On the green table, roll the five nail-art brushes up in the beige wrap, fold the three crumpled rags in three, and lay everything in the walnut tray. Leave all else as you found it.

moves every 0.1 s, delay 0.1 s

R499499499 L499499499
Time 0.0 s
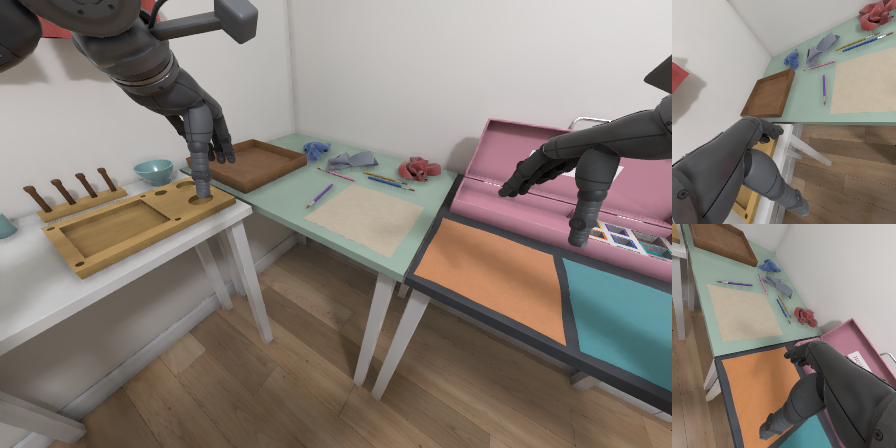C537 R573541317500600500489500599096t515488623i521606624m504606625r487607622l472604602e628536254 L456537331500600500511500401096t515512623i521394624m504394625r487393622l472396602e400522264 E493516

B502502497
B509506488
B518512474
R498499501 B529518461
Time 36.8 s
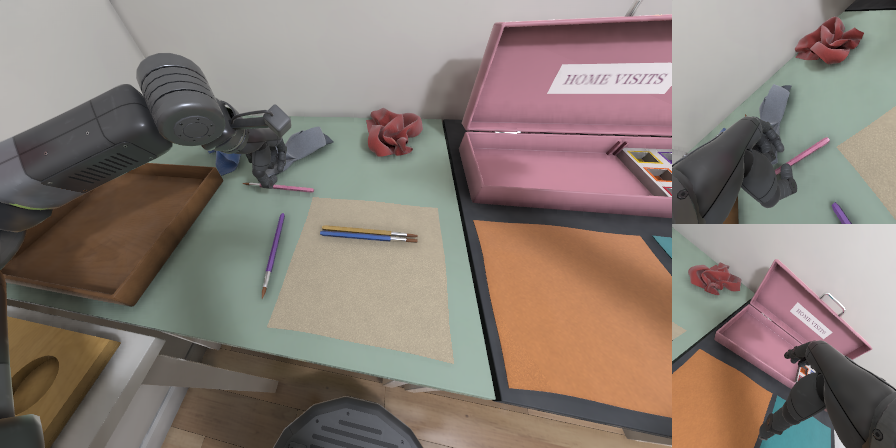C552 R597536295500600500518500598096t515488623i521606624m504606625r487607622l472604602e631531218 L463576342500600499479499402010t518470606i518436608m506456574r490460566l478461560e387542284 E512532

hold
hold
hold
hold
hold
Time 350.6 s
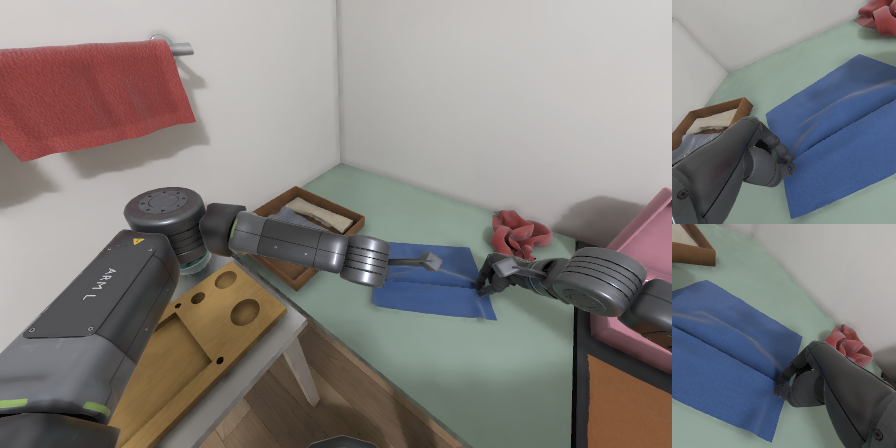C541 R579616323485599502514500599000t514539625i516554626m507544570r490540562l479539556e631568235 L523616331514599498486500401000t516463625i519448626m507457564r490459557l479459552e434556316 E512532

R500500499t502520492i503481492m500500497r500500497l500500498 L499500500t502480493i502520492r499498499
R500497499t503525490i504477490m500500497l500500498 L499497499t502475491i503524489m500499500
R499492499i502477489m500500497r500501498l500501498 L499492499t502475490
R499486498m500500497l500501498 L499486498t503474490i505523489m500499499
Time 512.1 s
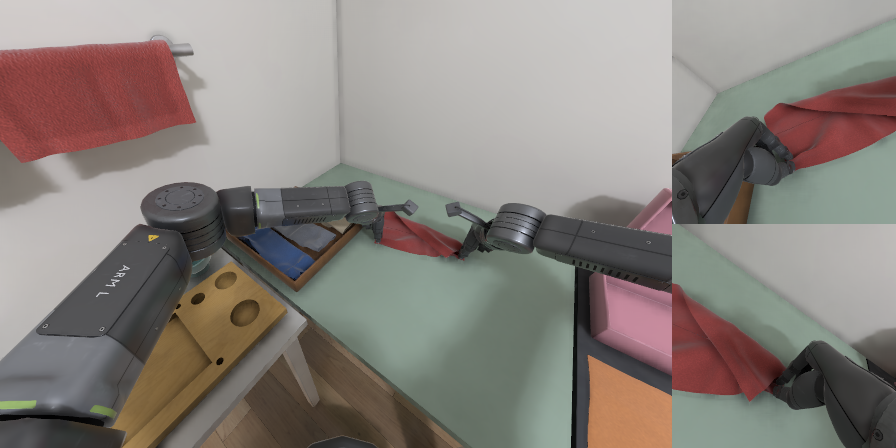C541 R581616351488599508555500584000t515537625i516552626m507544568r490540561l479539555e617547263 L526617368514599497474500403000t516462625i519447626m507456569r490460562l479460556e440554316 E512532

Rm500500497r500501497l500501498 Lm500500497l500500498
Rm500500497l500501498 Lm500500497r500499497l500499498
Rm500501498 Lm500500497l500499498
Rm500501498r500501499l500501499 Lm500500497r500499498l500499498
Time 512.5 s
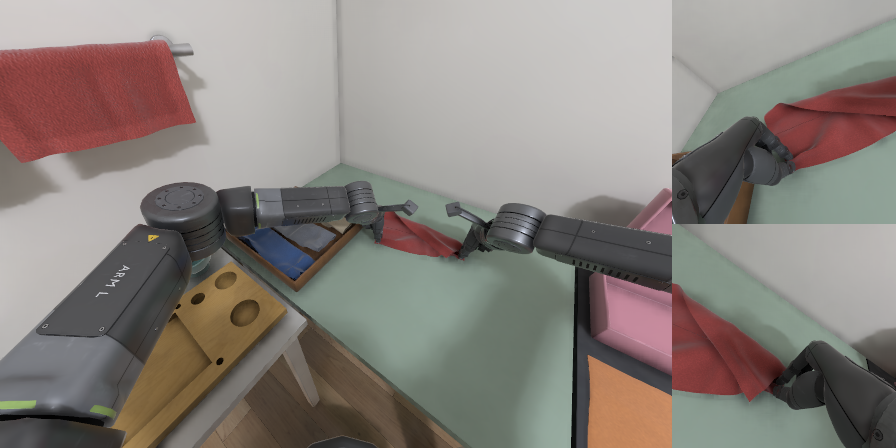C541 R581616351488599508555500584000t515537625i516552626m507544565r490541558l479540552e617547263 L526617368514599497474500403000t516462625i519447626m507456566r490460559l479460553e440554316 E512532

Lm500499498
Rl500501499 Lr499499499l500499499
Rr499501499 Ll500499499
hold
R499500498t501521492i503481492r500501500 L499500499t501480493i501520492r500498499
R499499498t502525490i504477490r500501500 L499499499t501475490i502524489
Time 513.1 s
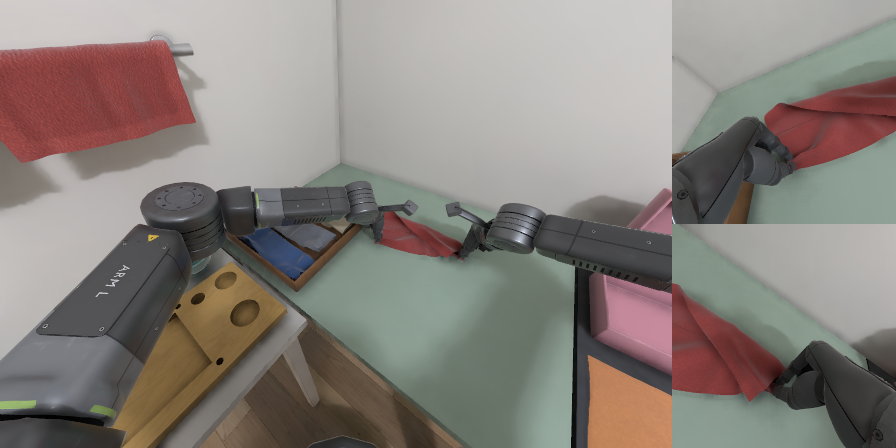C541 R581616351488599508555500584000t516537625i517552626m507545563r490542556l478542551e617547263 L526617368514599497474500403000t516462625i518447626m507455563r490458557l478458551e440554316 E512532

R499497499 L499497499
R499496499t501525490i503477489 L499496499i505524489
R499494499501498500500e500495499 L499494499
R499493499501495500500 L498493498501499500500
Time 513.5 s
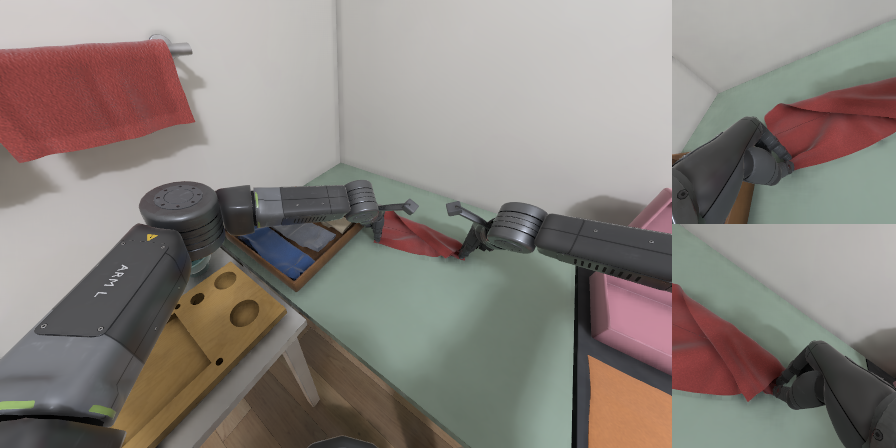C541 R580616351488599508554500584000t515538625i516552626m507545563r490543556l478542551e617547263 L526616368514599496475500403000t515461625i516447626m507455563r490457556l478458551e440554316 E512532

R500489498502493499500t502525490 L497489497502498500500
R501485498502493499500 L497485495502498500500
R501478497502493499500 L498479494502498500500
R500475496501492499500 L497475493501498500500
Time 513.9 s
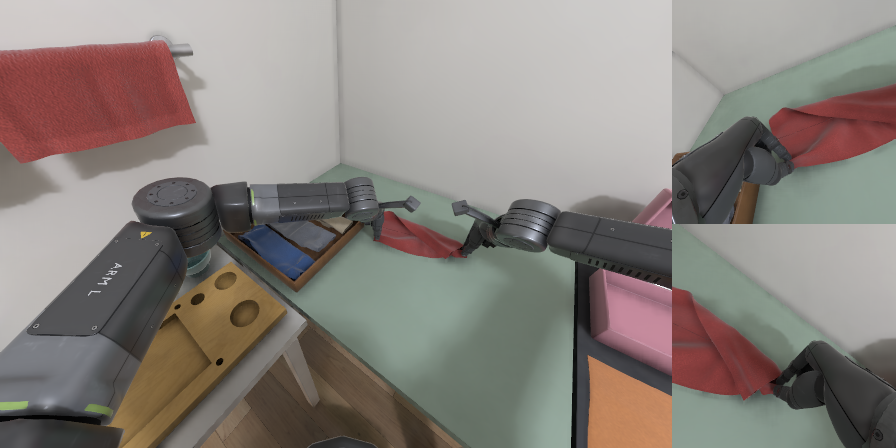C541 R581611350488599509546497589000t515538625i516552626m507545563r490543556l478542551e619545260 L525611367514599499477503403000t515461625i516447626m507455563r490457556l478458551e439551316 E512532

R500471494501492499500 L497472491501498499500
R500469493502492500500 L496469489501498499500e493482498
R500467491502493500500 L496468486501498500500e495481498
R501466489502492500500e507487484 L495466484502498500500e494479497
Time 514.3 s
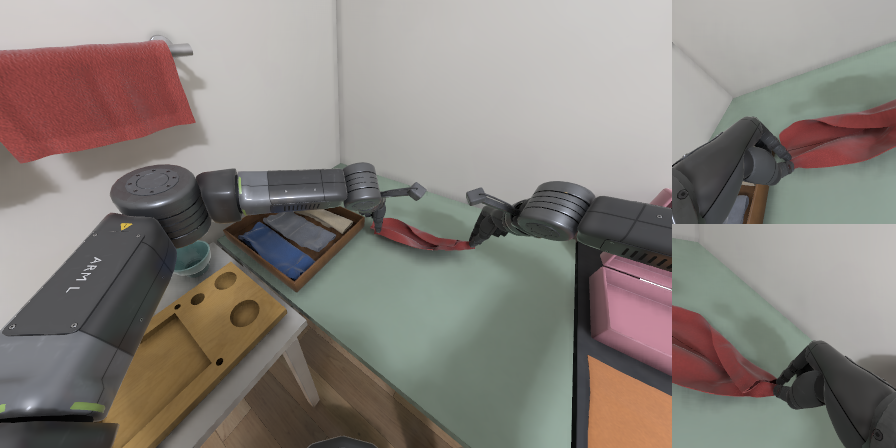C541 R581599348487599510536495593000t515538625i516552626m507545563r490543556l478542551e622541254 L524599363515599501480504402000t515461625i516447626m507455563r490457556l478458551e436544315 E512532

R501465486501492499500 L495465481501498500500e493480496
R500464484502492499500 L495464479501498500500e492479495
R499465482501493499500 L495465476501498500500
R499466480501493500500 L496466473501498500500
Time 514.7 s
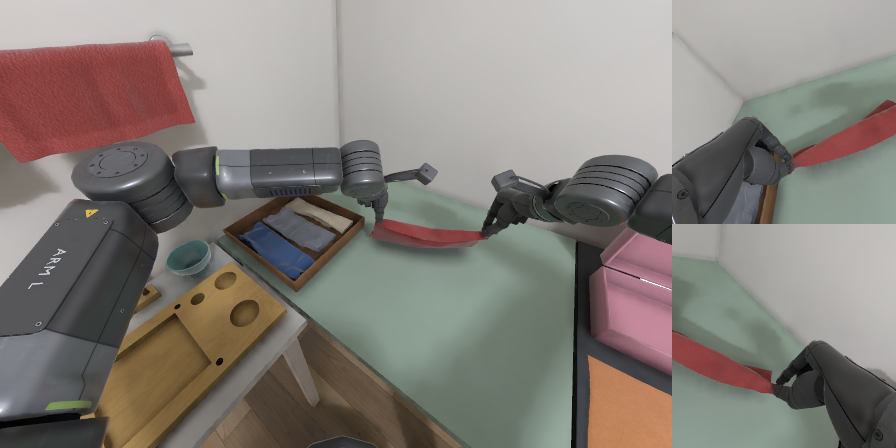C541 R582587343487599511527493596000t515538625i516552626m507545563r490543556l478542551e625537249 L523587357515599503482506402000t515461625i516447626m507455563r490457556l478458551e434538314 E512532

R497466478501492500500 L496467471502498500500
R497468475502492499500 L496468469
R497470474502494499500 L495470467501498499500e495479493
R497473472501496500500 L495472465
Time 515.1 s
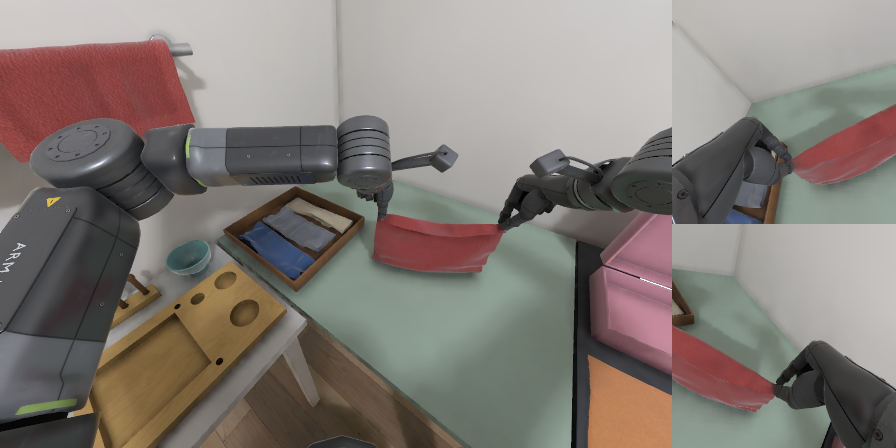C541 R581575334487598512518490598000t515538625i516552626m507545563r490543556l478542551e628535240 L522575345515599506485508402000t515461625i516447626m507455563r490457556l478458551e431531312 E512532

R496475471500498500500 L495475464
R495478469 L496479465
R495481469 L496482467
R495484469 L495485468
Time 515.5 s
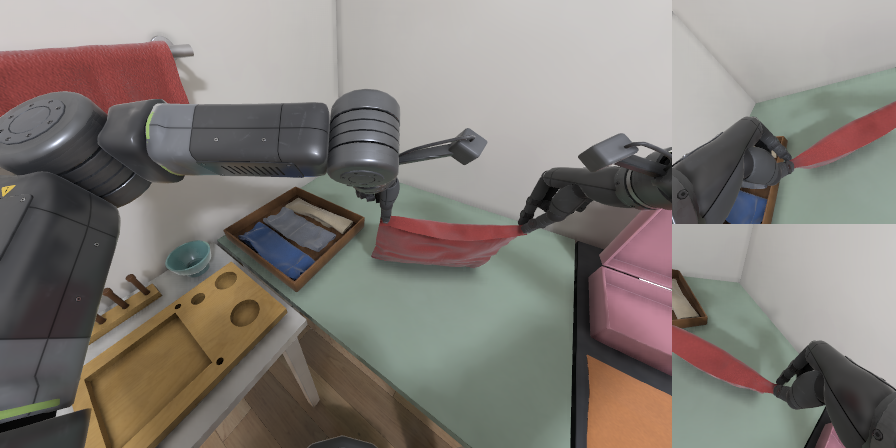C541 R580566323487598513515490598000t515538625i516552626m507545563r490543556l478542551e630535232 L521566332516599507486509401000t515461625i516447626m507455563r490457556l478458551e430524309 E512532

R496487469e504500480 L495487469e500486493
R495489470 L495489470
R495492472 L496492472
R495494474 L496494474
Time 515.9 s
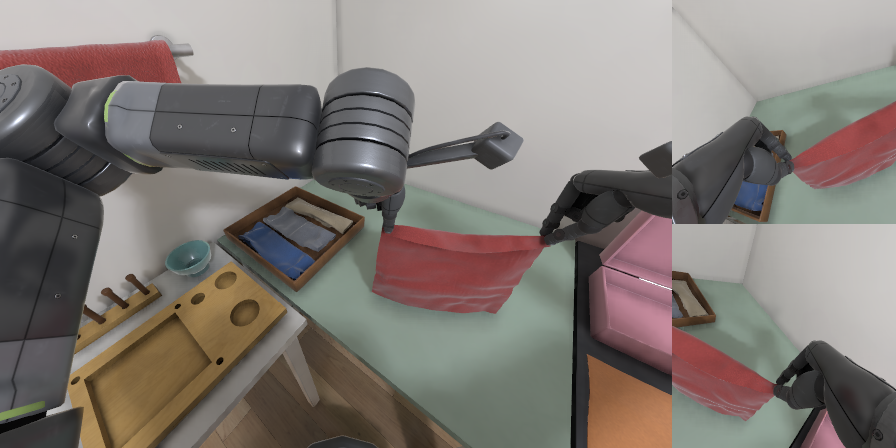C541 R579561310487598513515489598000t515538625i516552626m507545563r490543556l478542551e632535223 L519561319516599507486509401000t515461625i516447626m507455563r490457556l478458551e429517306 E512532

R496496476 L496497477
R496497479 L496497479
R496497482 L496498481
R496498485 L497499484
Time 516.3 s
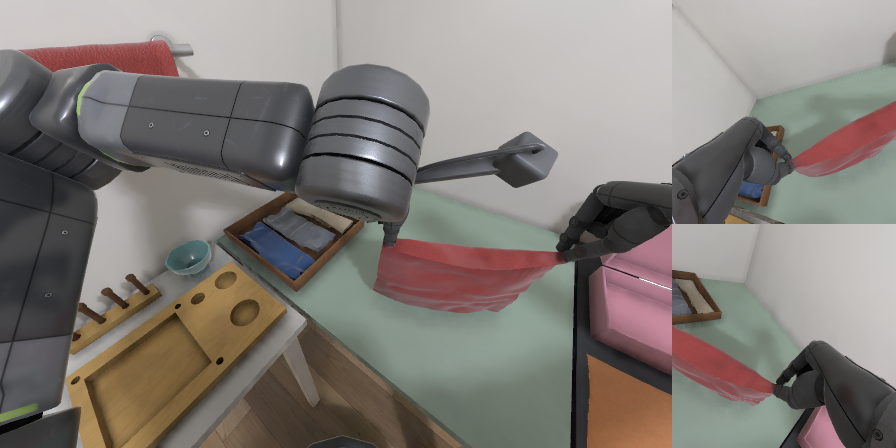C541 R578560302487598512515490598000t515538625i516552626m507545563r490543556l478542551e633538218 L518560311516599507486509401000t515461625i516447626m507455563r490457556l478458551e430515305 E512532

R498499489 L497499489
hold
hold
hold
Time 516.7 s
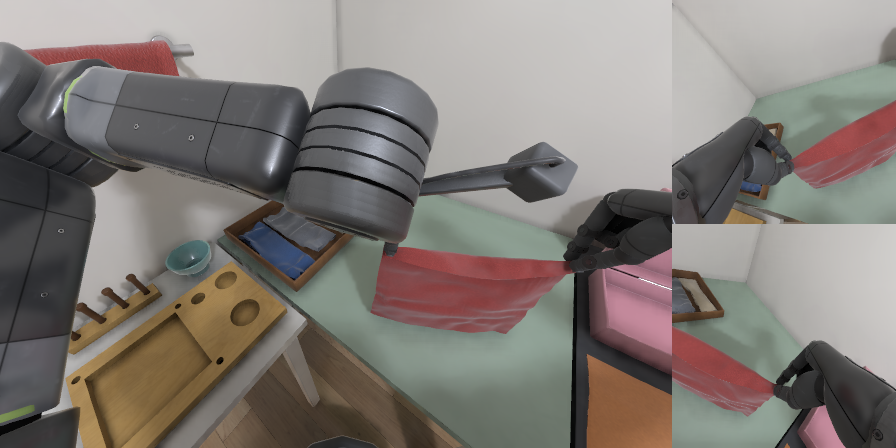C541 R577560299487598512515490598000t515538625i516552626m507545563r490543556l478542551e634539216 L517560308516599506486509401000t515461625i516447626m507455563r490457556l478458551e431515305 E512532

hold
R498499499
hold
hold
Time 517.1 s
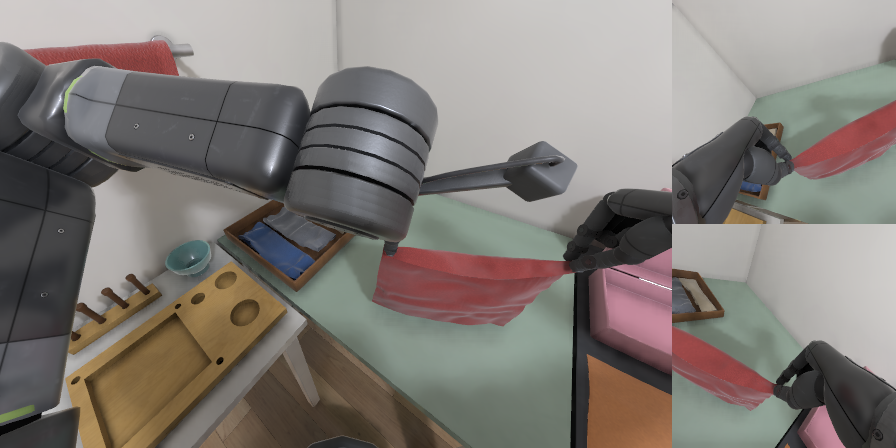C541 R577560299487598512515490598000t515538625i516552626m507545563r490543556l478542551e634539216 L517560308516599506486508401000t515461625i516447626m507455563r490457556l478458551e431515305 E512532

hold
hold
hold
hold
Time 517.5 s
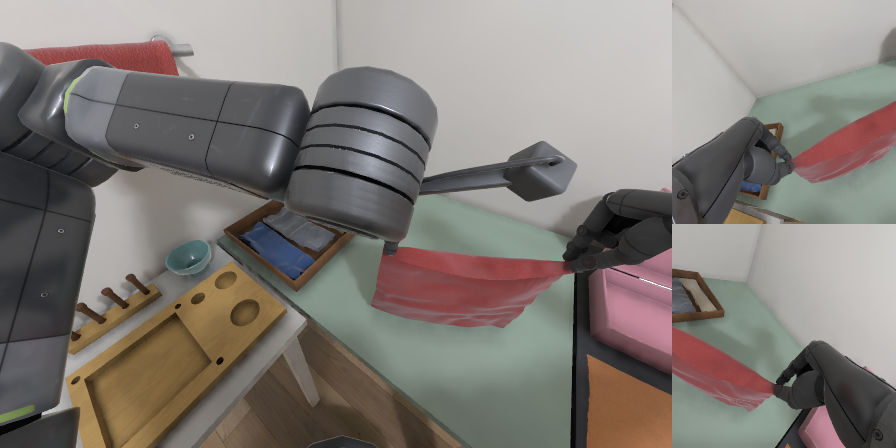C541 R577560299487598512515490598000t515538625i516552626m507545563r490543556l478542551e634539216 L517560308516599506486508401000t515461625i516447626m507455563r490457556l478458551e431515305 E512532

hold
hold
hold
hold
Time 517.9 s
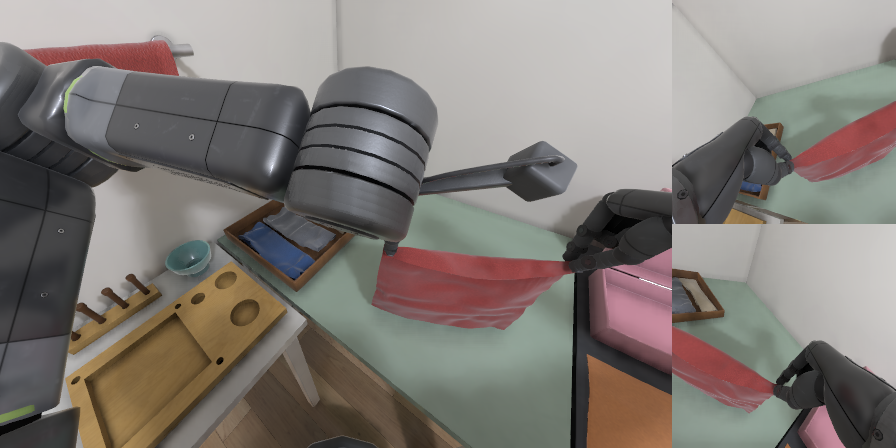C541 R577560299487598512515490598000t515538625i516552626m507545563r490543556l478542551e634539216 L517560308516599506486508401000t515461625i516447626m507455563r490457556l478458551e431515305 E512532

hold
hold
hold
hold
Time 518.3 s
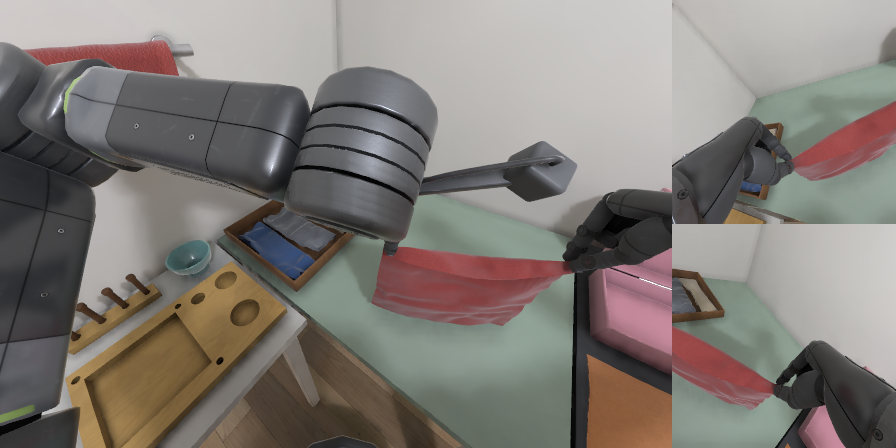C541 R577560299487598512515490598000t515538625i516552626m507545563r490543556l478542551e634539216 L517560308516599506486508401000t515461625i516447626m507455563r490457556l478458551e431515305 E512532

hold
hold
hold
hold
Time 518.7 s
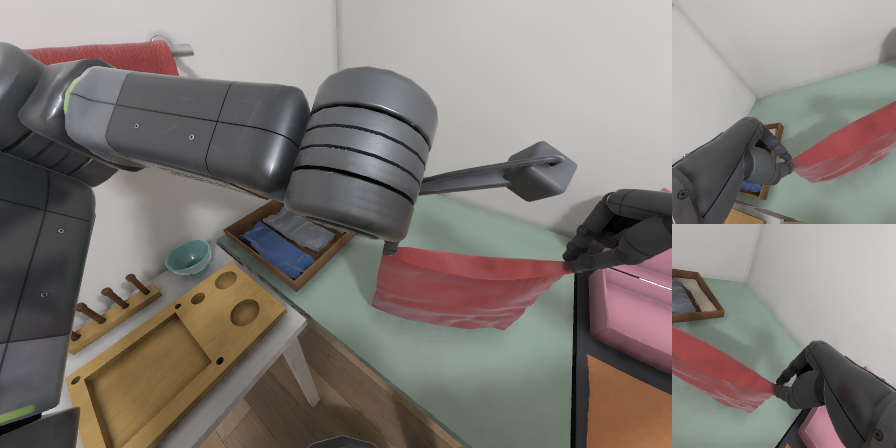C541 R577560299487598512515490598000t515538625i516552626m507545563r490543556l478542551e634539216 L517560308516599506486508401000t515461625i516447626m507455563r490457556l478458551e431515305 E512532

hold
hold
R499500502 L500501502501500500500
R499501505501500500500 L500502506
